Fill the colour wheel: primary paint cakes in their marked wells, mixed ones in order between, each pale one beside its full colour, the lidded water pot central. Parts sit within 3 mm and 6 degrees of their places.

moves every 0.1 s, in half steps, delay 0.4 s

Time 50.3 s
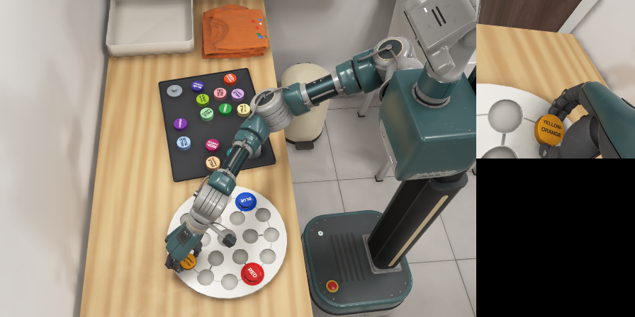C557 R461797363500600500421500438040t515518624i524574625m506573625r490543556l478542551e521744451

R493458572500510500500r500498506l501498505e492482567
R490466598500512500500r500499504l501499504
R489474607500512500500r500497504l501499506
R492482611501512498500r500498503
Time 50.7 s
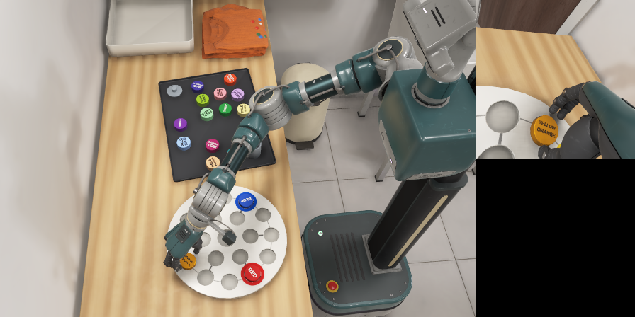C557 R461792365500600501421500439049t515515624i524578625m506578625r490543557l478541551e519742455

R490484610501514498500r500499503l501499503
R490488610500514500500l500500502
R490490610500514500500r500500502l500500501e522488582
R489492611502514501500r500501501e524484578
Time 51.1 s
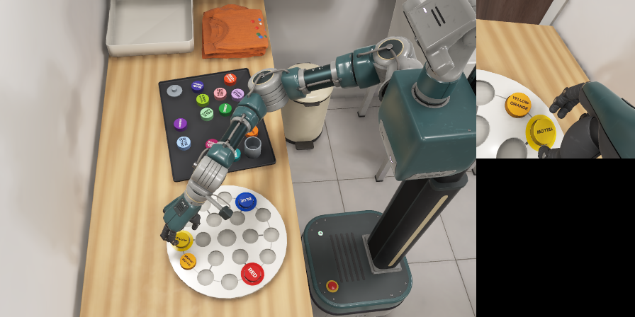C557 R459786384500600500416500446048t515515624i524579625m506579625r490540563l479540557e521740473

R489492611502514501500r500501501
R490496610501514498500
R490496610501514498500
R489496611500514500500
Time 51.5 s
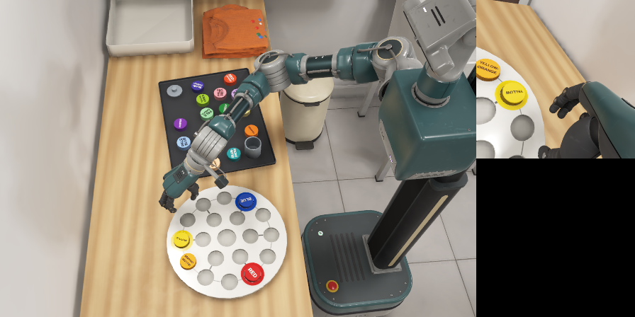C557 R456784407500600500411500454048t515515624i524579625m506579625r490540565l479539559e525738490

R489500611500512500500
R489502611500512500500e535480555
R490504610502514501500
R489504611502514501500
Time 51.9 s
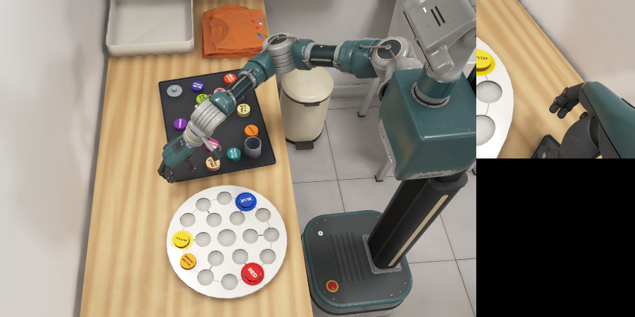C557 R454783429500600501407501463048t515515624i524579625m506579625r490540566l479539559e532736503

R489508611500514500500
R487510610500514500500
R490516605500514500500
R491520592502512501500
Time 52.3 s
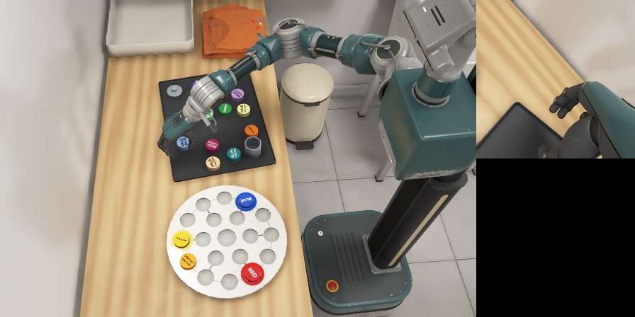C557 R451783452500600500404500472048t515515624i524579625m506579625r490540566l479539559e540733514

R495524573502510501500
R497522545
R499520522500502500500
hold
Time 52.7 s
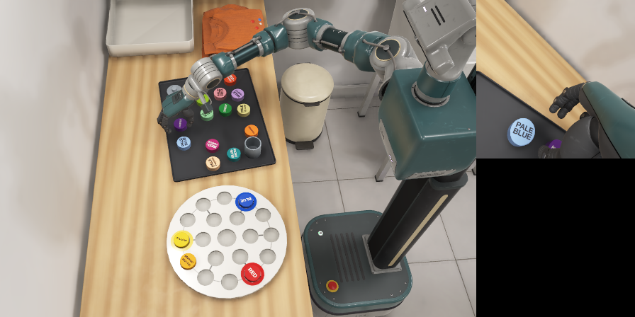C557 R449786474500600500402500481048t515515624i524579625m506579625r490540566l479539559e546731520

R503504499
hold
R503498499
hold
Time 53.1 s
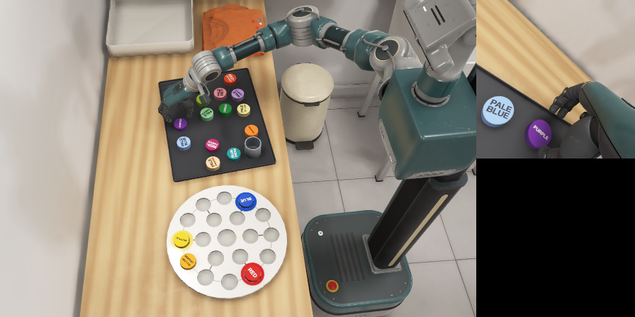C557 R448791483500600500401500484048t515515624i524579625m506579625r490540566l479539559e547732521

R502508497
R503526495e496504495
R503536495
R502532497
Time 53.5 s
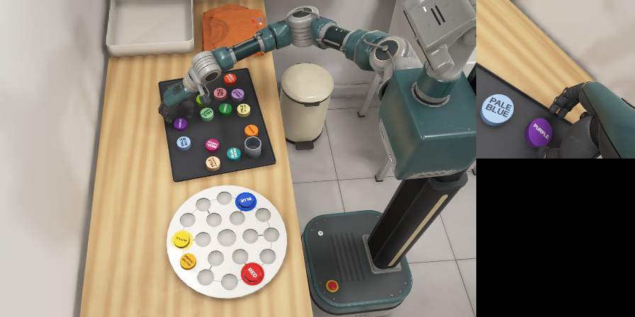C557 R448791483500600500401500484048t515515624i524579625m506579625r490540566l479539559e547732521

R503520499
R503510499
hold
hold
